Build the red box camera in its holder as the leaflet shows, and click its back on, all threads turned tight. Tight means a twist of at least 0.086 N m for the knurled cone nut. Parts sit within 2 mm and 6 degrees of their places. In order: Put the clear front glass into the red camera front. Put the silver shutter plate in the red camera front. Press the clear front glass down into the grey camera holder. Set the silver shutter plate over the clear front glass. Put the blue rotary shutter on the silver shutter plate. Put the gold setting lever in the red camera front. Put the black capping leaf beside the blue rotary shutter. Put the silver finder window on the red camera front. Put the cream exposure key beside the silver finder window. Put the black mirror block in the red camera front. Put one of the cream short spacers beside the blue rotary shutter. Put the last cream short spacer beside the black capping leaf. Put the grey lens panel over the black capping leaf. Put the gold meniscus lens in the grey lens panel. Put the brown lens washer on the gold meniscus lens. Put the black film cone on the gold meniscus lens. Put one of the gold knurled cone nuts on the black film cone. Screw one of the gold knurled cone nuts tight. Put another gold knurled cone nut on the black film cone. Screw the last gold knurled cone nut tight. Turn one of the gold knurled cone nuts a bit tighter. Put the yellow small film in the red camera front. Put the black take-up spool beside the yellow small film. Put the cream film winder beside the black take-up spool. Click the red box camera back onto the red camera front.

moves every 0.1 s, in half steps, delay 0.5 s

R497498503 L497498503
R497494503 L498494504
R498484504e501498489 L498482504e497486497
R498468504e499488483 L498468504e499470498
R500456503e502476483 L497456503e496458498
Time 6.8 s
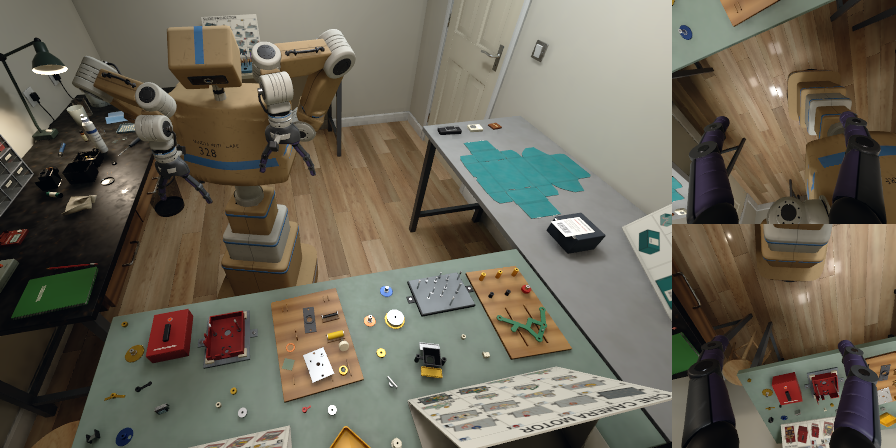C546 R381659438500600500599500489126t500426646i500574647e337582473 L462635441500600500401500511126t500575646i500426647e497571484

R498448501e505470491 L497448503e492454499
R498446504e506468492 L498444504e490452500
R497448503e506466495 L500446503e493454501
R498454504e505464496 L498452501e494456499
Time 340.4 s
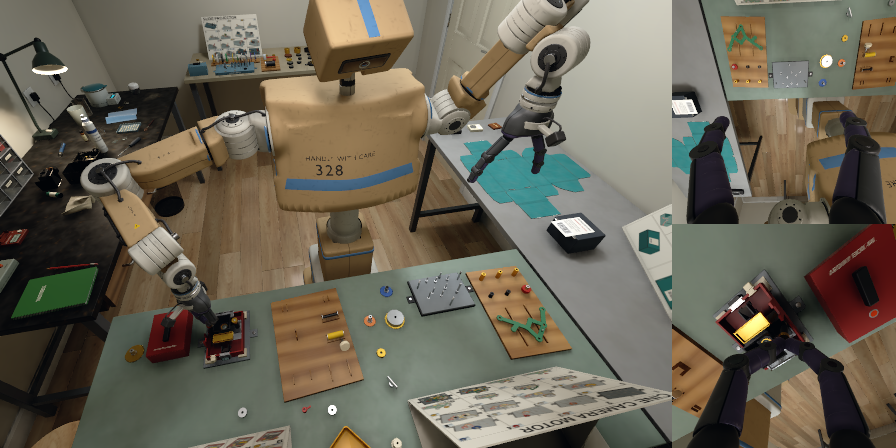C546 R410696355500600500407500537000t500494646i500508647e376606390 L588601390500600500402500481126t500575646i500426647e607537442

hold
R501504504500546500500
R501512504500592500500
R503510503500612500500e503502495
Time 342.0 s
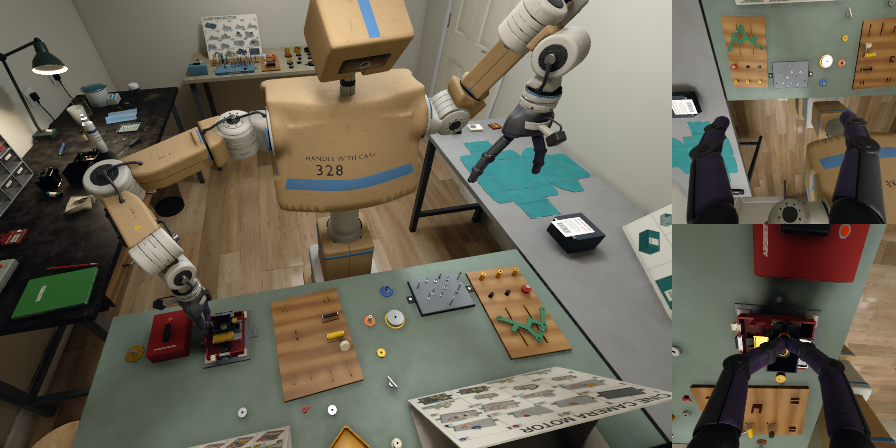C546 R410697355500600500486500599000t500495646i500508647e376608390 L588601390500600500402500480126t500575646i500426647e607537441

R500506503500612500500
R500506503500614500500
R501508504500614500500
R501508504500614500500
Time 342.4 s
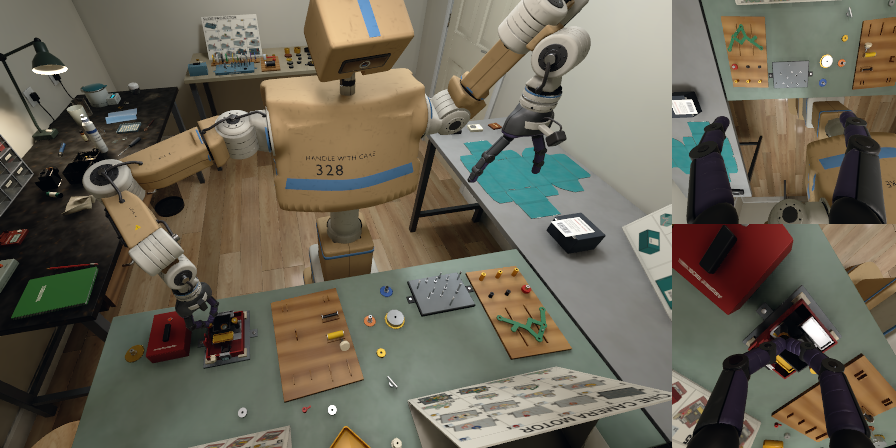C546 R410697355500600500563500577000t500495646i500508647e376608390 L588601390500600500402500480126t500575646i500426647e607537441

R501508504502612499500
R501508504502614499500
R501508504500612500500e503500495
R501508504500612500500
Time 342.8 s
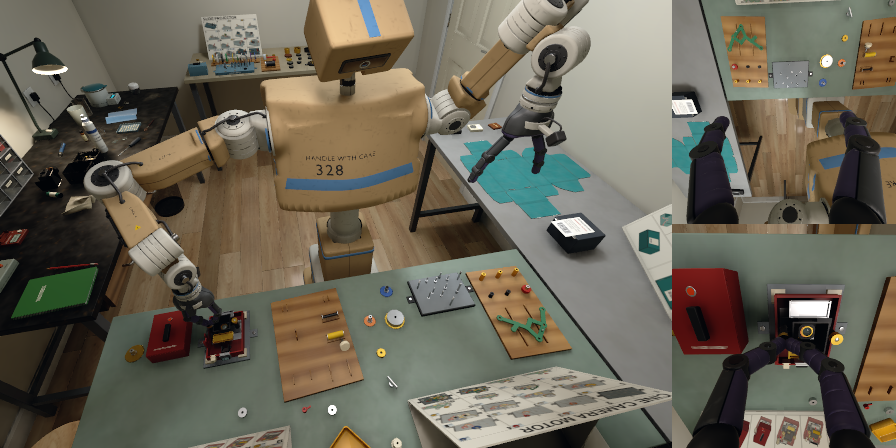C546 R410697355500600500600500506000t500495646i500508647e376609390 L588601390500600500402500480126t500575646i500426647e607537441

R501508504500614500500
R501508504500614500500
R503508503500606500500
R503508503500566500500
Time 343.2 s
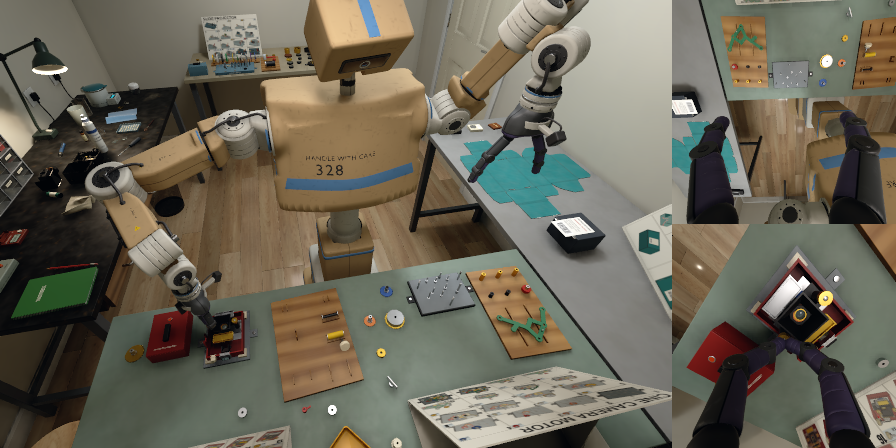C546 R410697355500600500571500430000t500494646i500508647e376610390 L588601390500600500402500480126t500575646i500426647e607537441

R503508503500528500500
hold
hold
R503498503
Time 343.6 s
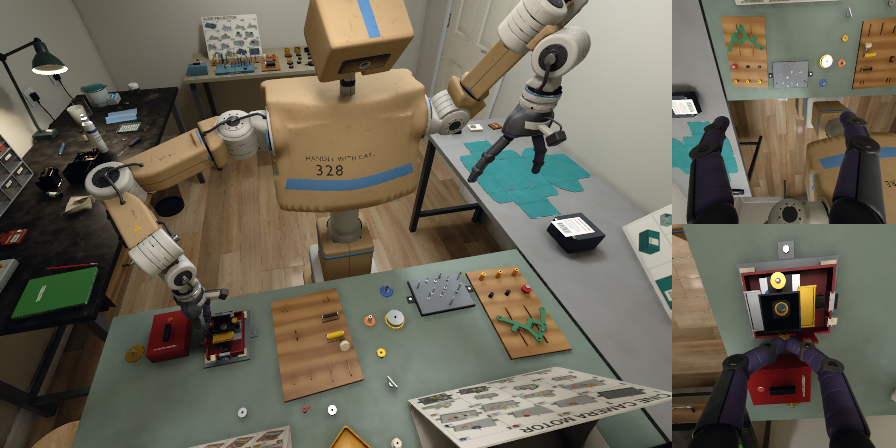C546 R410697355500600500497500400000t500494646i500508647e376610390 L588601390500600500402500480126t500575646i500426647e607537441

R501490502499492498500
R501490502499452498500e500486497
R500492503500410500500e500488497
R501494504500392500500e502492496
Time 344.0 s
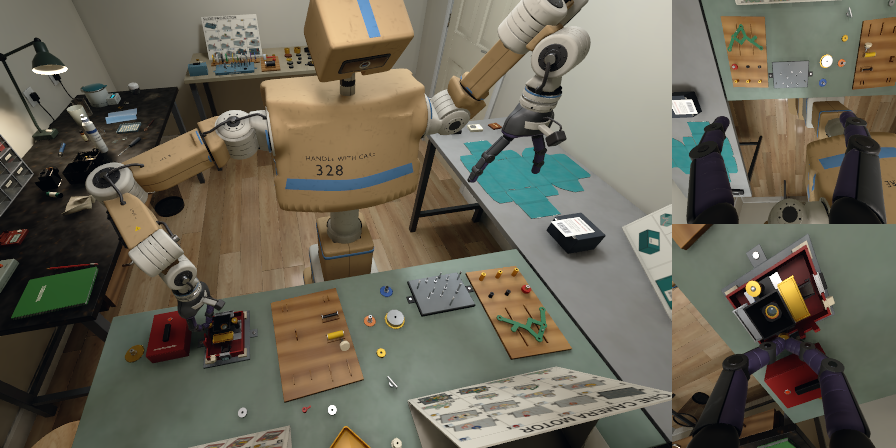C546 R410697355499600500468500405000t500494646i500508647e376610390 L588601390500600500402500480126t500575646i500426647e607537441

R501496504500388500500
R501498502500386500500
R501498502500386500500
R501498502500384500500
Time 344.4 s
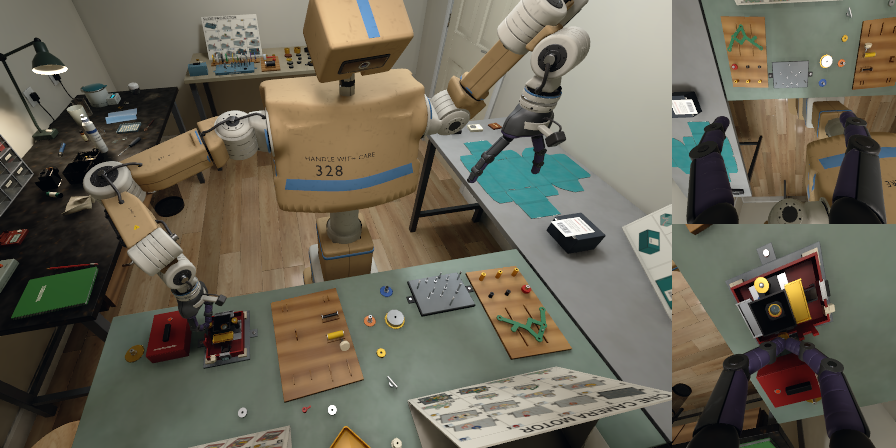C546 R410696355500600500491500400000t500495646i500508647e376609390 L588601389500600500402500480126t500575646i500426647e607537441

R501496502500384500500
R501498502500386500500
R503498503500386500500
R503498503500384500500e502494496
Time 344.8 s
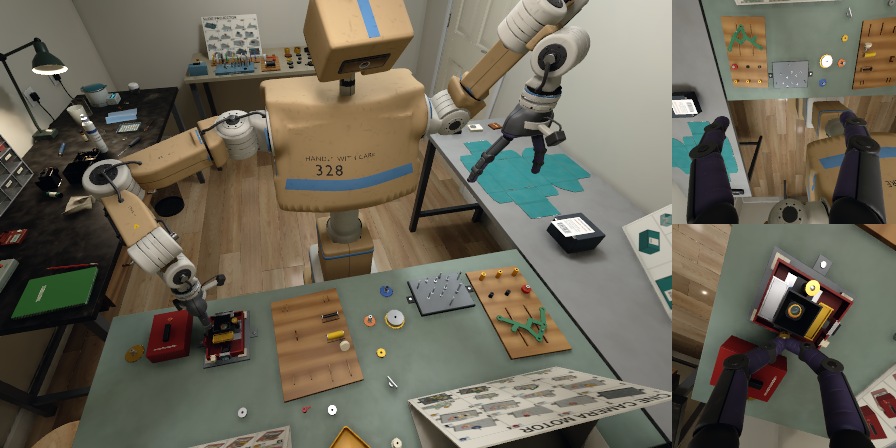C546 R410697355500600500566500425000t500495646i500508647e376608390 L588601390500600500402500480126t500575646i500426647e607537442

R501496502498386501500
R501496502498384501500
R501498504500384500500
R501498504500384500500
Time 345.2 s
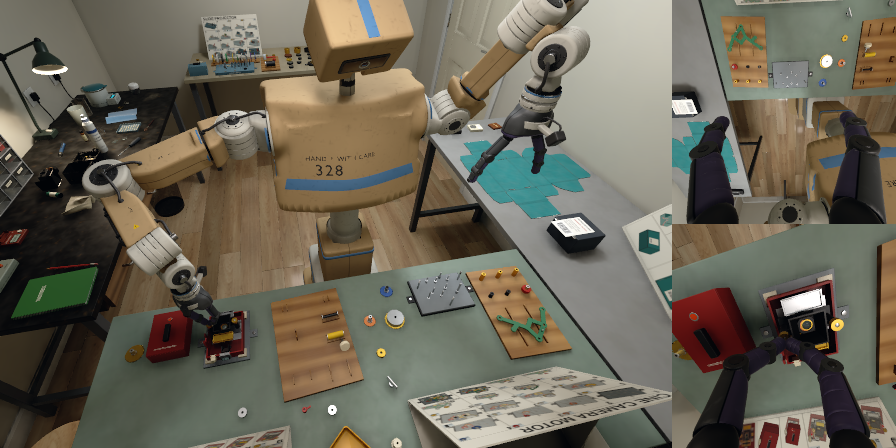C546 R410697355501600500600499500000t500495646i500508647e376608390 L588601390500600500402500480126t500575646i500426647e607537442

R500498503500384500500
R501498502500384500500
R503498503500384500500e505492491
R503496503498384501500
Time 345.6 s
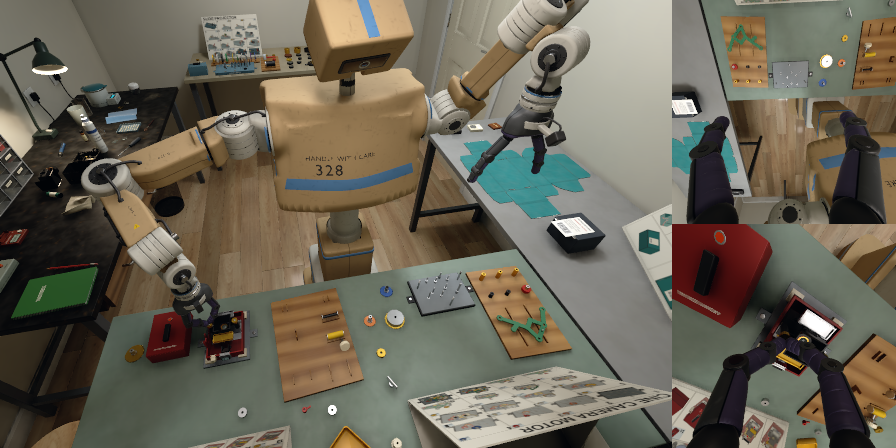C546 R410697355500600500567500574000t500495646i500508647e376607390 L588601390500600500402500480126t500575646i500426647e607537442

R501496502498386501500
R500498503500386500500t500502499
R501498502500386500500
R501496502500386500500
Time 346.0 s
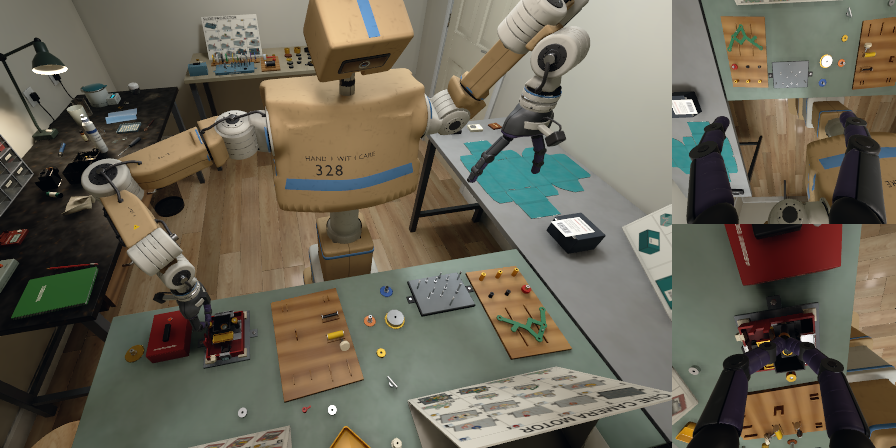C546 R410697355500600500489500599000t500495646i500508647e376607390 L588601390500600500402500480126t500575646i500426647e607537442

R503496503500384500500
R503498503500384500500
R501498502500402500500
R501504502500480500500
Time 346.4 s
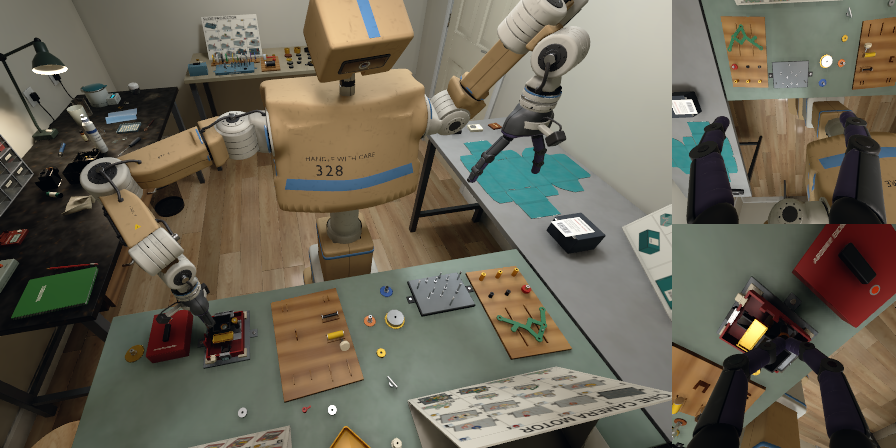C546 R410697355500600500419500559000t500494646i500508647e376606389 L588601390500600500402500480126t500575646i500426647e607537442

R501508502500562500500i500497499e503500495
R501508504500604500500e503498495
R500508503500616500500t500503499i500496499
R500508503500618500500
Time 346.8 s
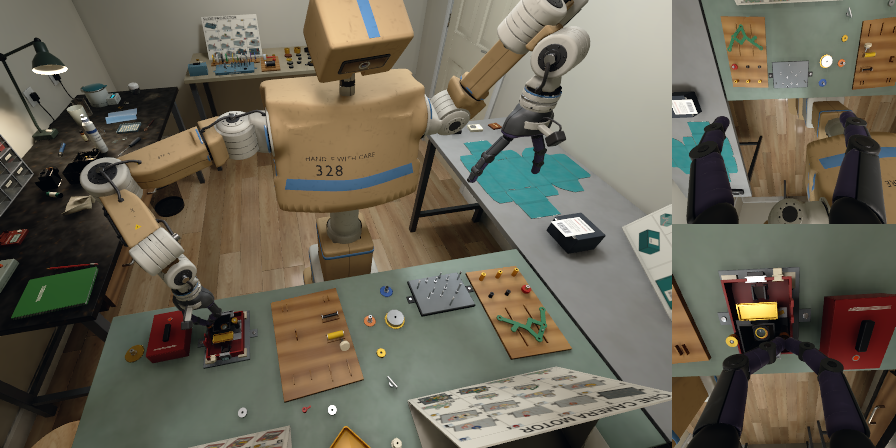C546 R410697355500600500402500480000t500494646i500508647e376606389 L588601390500600500402500480126t500575646i500426647e607537442

R500508503500616500500
R501508502500618500500
R501508502500618500500
R501508502500616500500
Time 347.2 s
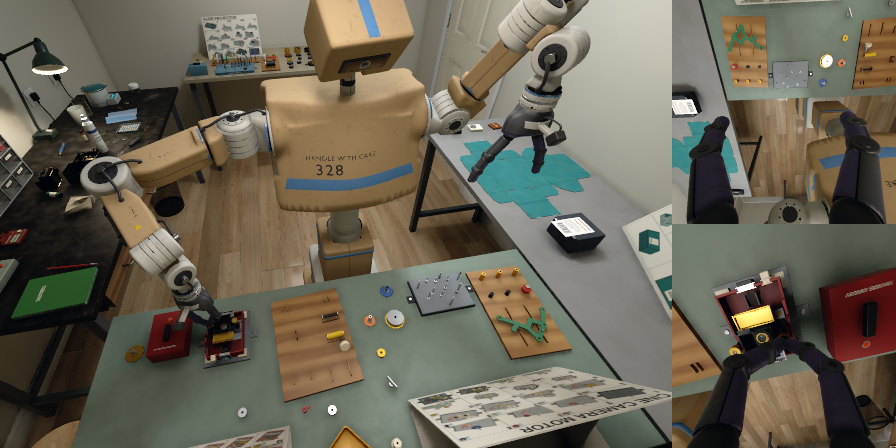C546 R410697355500600500402500522000t500495646i500508647e376606389 L588601390500600500402500481126t500575646i500426647e607537441

R501508502500618500500
R501508502498616501500
R501508502498616501500
R501508502500618500500e500502500
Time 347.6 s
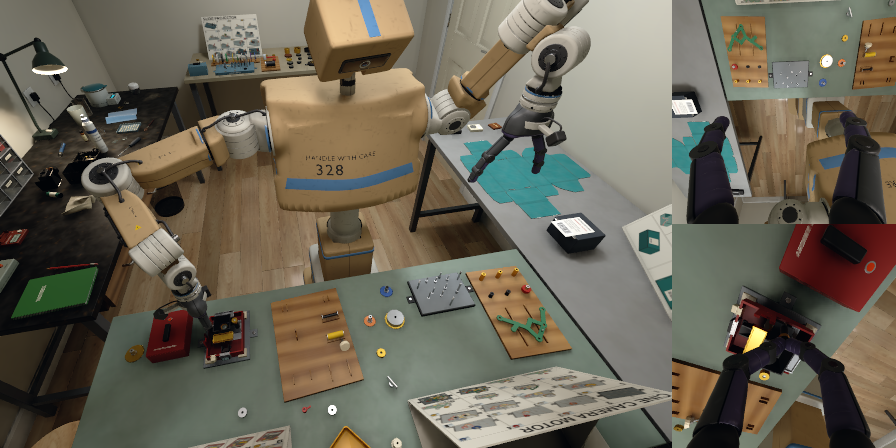C546 R410697355500600500450500587000t500495646i500508647e376606389 L588601390500600500402500480126t500575646i500426647e607537441

R501508502499618498500e500502500
R501508502500616500500e500504500
R501508502500618500500e502506499
R501508502500618500500e502506499
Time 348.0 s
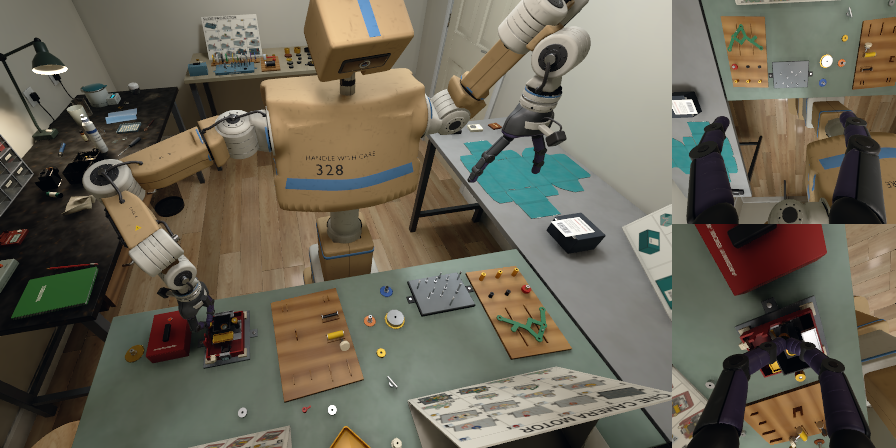C546 R410697355500600500531500595000t500495646i500508647e376608389 L588601390500600500402500480126t500575646i500426647e607537441

R501508502500618500500e502506499
R500508500500618500500e502506499
R498508501500616500500e502506499
R498508501500616500500e502506499
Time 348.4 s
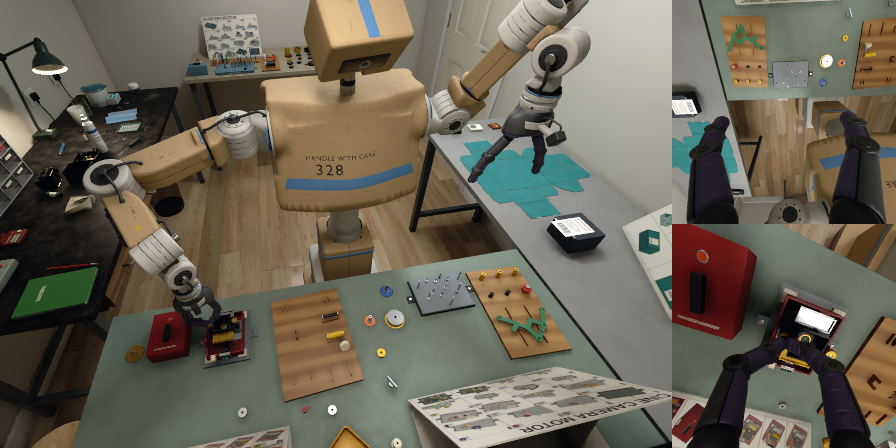C546 R410698355500600500591500540000t500495646i500508647e376608390 L588601390500600500402500480126t500575646i500426647e607537441

R500508503500616500500e502506499
R500508503498616501500e502506499
R500508503498618501500
R500508503500618500500
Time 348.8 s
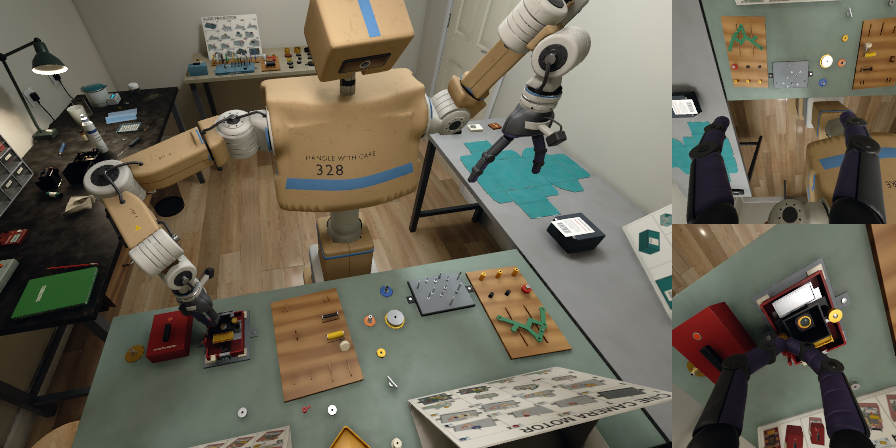C546 R410698355500600500591500458000t500494646i500508647e376608390 L588601390500600500402500480126t500575646i500426647e607537441

R500508503499608498500
R500508503500572500500
hold
hold
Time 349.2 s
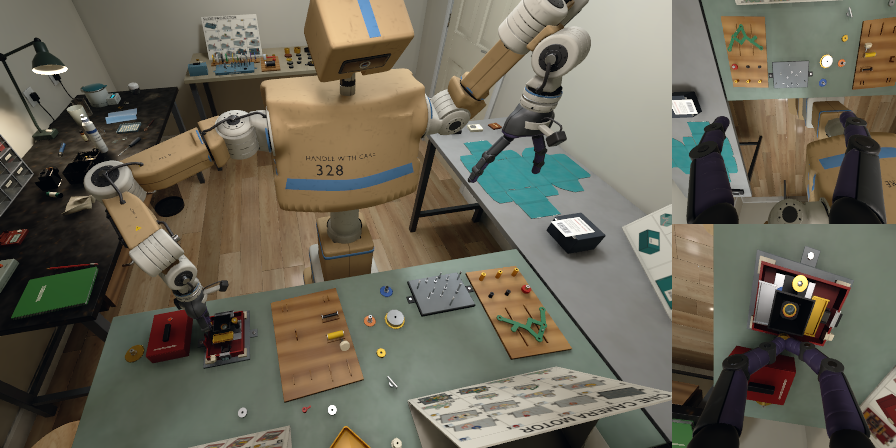C546 R410698355500600500530500405000t500494646i500507647e376609390 L588601390500600500402500480126t500575646i500426647e607537441

hold
R500498503
R501490502500494500500
R501488502500456500500
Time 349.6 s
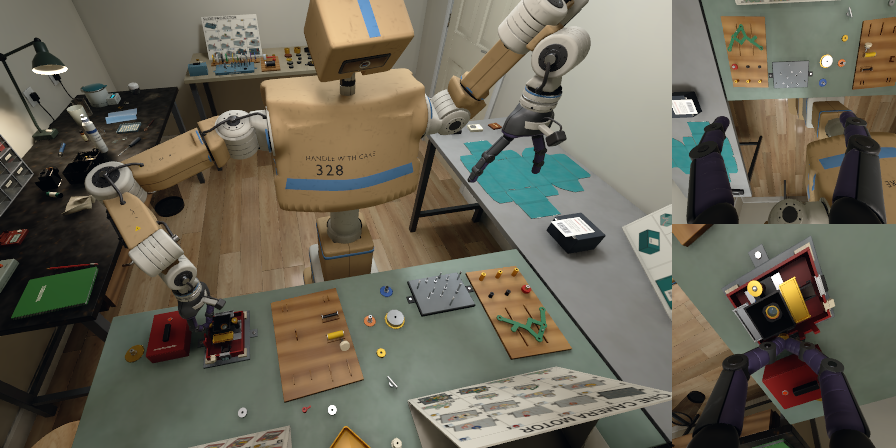C546 R410698355500600500469500405000t500494646i500508647e376610390 L588601390500600500402500480126t500575646i500426647e607537441

R501490504499412498500
R501496504500388500500
R503498503500386500500
R501498502500386500500e502494496
R501498502500386500500
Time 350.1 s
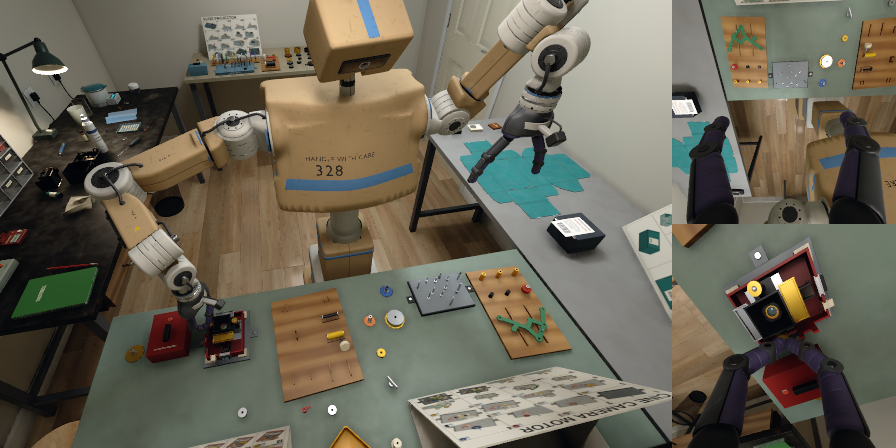C546 R410697355500600500474500404000t500494646i500508647e376609390 L588601389500600500402500480126t500575646i500426647e607537441

R501496502500386500500
R501496502500386500500
R501496502500384500500
R503498503500386500500
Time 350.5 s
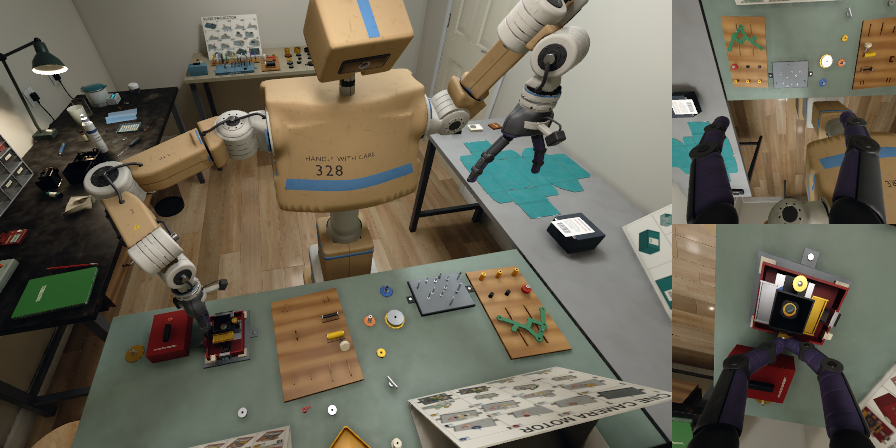C546 R410696355500600500550500414000t500494646i500508647e376609390 L588601390500600500402500480126t500575646i500426647e607537442

R503498503500386500500
R501498502500384500500e502494496
R501498502500384500500
R501498502500386500500
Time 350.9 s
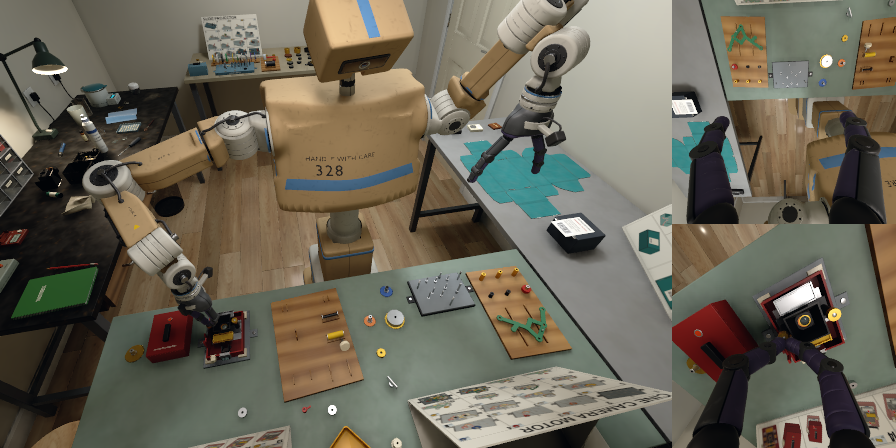C546 R410696355500600500598500479000t500494646i500508647e376608390 L588601390500600500402500480126t500575646i500426647e607537442

R501498504500388500500
R501496504500386500500
R501496504498386501500
R501498502498386501500e502494496
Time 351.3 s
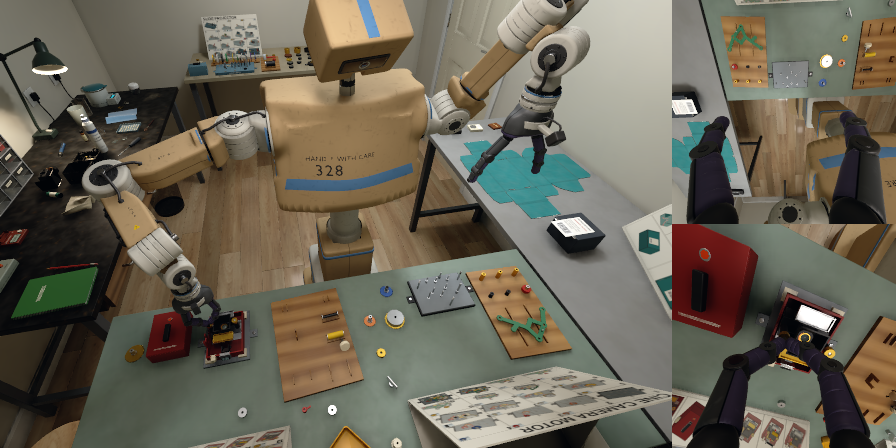C546 R410697355500600500581500559000t500494646i500508647e376608390 L588601390500600500402500480126t500575646i500426647e607537442

R501498502500386500500t500502499
R501496502500386500500
R503498503500386500500
R503498503500386500500i500497499
